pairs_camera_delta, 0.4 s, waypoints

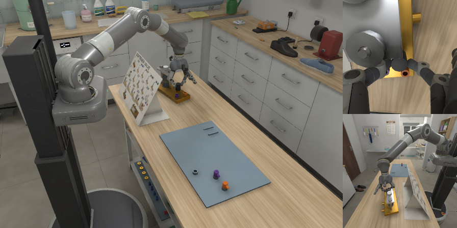R 45 -194 1781, 0 83 56, 88 -26 39, 28, tips 0 -28 175, 30 107 171, 0 24 177, -30 106 172. Base. Camera 936, 0 -82 -57

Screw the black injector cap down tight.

position x=+0 y=-2 z=+1 rotation rx=+0.2 ry=-1.6 rz=-0.8 grip=+5 thumb thumb_x=+0 thumb_y=-3 thumb_z=+0 index index_x=+0 index_y=+1 index_z=-1 middle middle_x=+0 middle_y=+3 middle_z=+0 ring ring_x=+0 ring_y=-2 ring_z=+1 | base forward=+0 left=+0 turn_left=+0.0
